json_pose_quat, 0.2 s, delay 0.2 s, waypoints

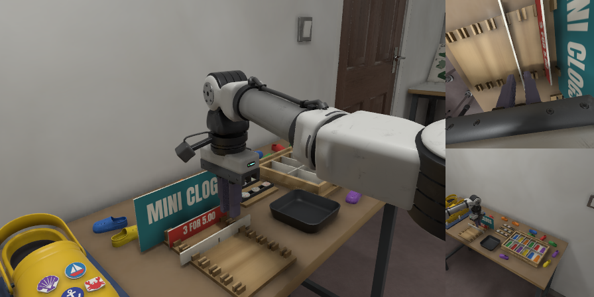R 853 -5 71, 0 0 -100, 91 -40 0, 16. Base. Camera 632 492 385, 40 -85 -33, -91 -41 -3
{"arm": {"position": [0.853, -0.005, 0.071], "rotation": [0.002, 0.838, 0.546, -0.001], "gripper": 0.016}, "base": [0.000, 0.000, 0.000]}

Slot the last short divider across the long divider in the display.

{"arm": {"position": [0.856, 0.004, 0.057], "rotation": [0.002, 0.830, 0.558, -0.001]}}
